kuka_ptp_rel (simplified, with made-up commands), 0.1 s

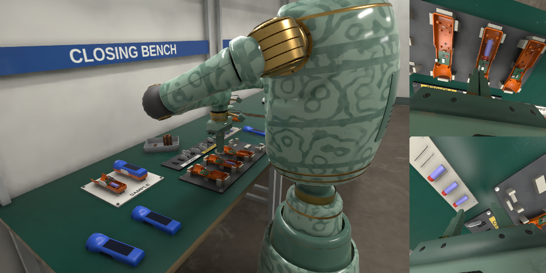R joints 61 40 -70 98 96 -107 20, 471 -204 62, 0 1 -100, -93 38 0, 60. L joints 75 20 -97 113 96 -103 128, 344 33 72, 1 1 -100, 0 100 1, 1. Torso joints 318. Base. Camera -124 774 452, 55 -76 -35, -82 -57 -5

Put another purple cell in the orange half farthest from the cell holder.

R: PTP_REL {A1 0.02, A2 -0.19, A3 0.88, A4 -2.82, A5 -0.20, A6 0.63, A7 -7.85}
L: PTP_REL {A1 -0.48, A2 -0.14, A3 -0.31, A4 -0.01, A5 -0.70, A6 0.19, A7 0.19}
L: GRIP(0.0)
